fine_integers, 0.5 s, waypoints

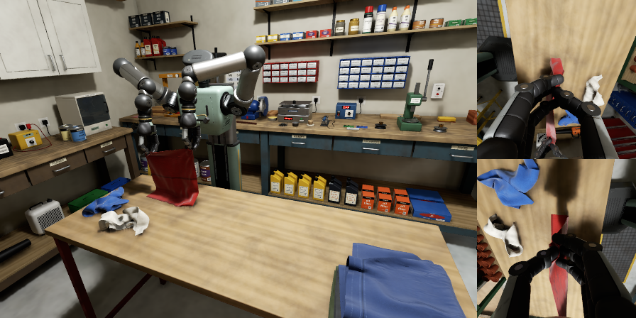R 506 -62 1069, 13 0 -99, -99 -3 -13, 0, tips 0 -5 142, 23 2 144, 0 12 147, -23 4 144. L 497 191 1120, 13 1 -99, 99 1 13, 0, tips 0 1 142, 23 2 144, 0 -14 149, -23 1 144. Base. Camera 1333 844 1463, -83 -42 -37, -43 90 -5
50561,-6172,106903,-21863,21245,-1344,0,0,-509,14182,2303,245,14357,0,1155,14693,-2303,401,14389,49689,19093,111970,21448,21688,1477,0,0,148,14215,2303,174,14365,0,-1414,14890,-2303,122,14373,0,0,0

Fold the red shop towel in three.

46751,-6263,103397,-22322,21694,-310,21,0,247,13790,2303,211,14340,0,147,14289,-2303,389,14363,45623,19052,108414,21922,22193,527,0,0,-677,13766,2303,186,14367,0,150,14295,-2303,128,14377,-3,3,0
